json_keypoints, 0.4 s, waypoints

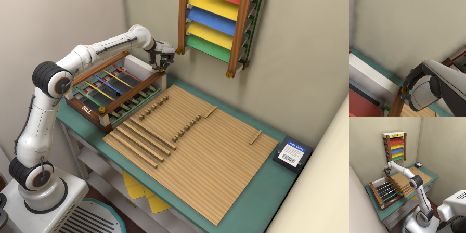R 799 -151 156, 5 -2 -100, 97 -24 6, 19, tips 22 48 176, 33 88 178, 9 89 178, -15 61 80, -31 59 73. Base. Camera -260 -710 1034, 64 28 -72, 42 -91 2
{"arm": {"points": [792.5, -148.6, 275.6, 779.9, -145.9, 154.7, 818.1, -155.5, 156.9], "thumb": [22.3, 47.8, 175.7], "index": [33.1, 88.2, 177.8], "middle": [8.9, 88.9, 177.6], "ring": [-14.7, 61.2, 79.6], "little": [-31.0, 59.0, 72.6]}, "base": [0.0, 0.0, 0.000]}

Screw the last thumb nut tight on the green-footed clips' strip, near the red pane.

{"arm": {"points": [793.2, -147.3, 270.1, 787.5, -145.2, 149.6, 810.9, -155.0, 151.0], "thumb": [22.9, 63.0, 171.2], "index": [32.8, 81.1, 175.7], "middle": [8.5, 79.1, 173.7], "ring": [-14.7, 61.0, 79.3], "little": [-30.2, 58.8, 73.2]}, "base": [0.1, 0.2, 0.000]}
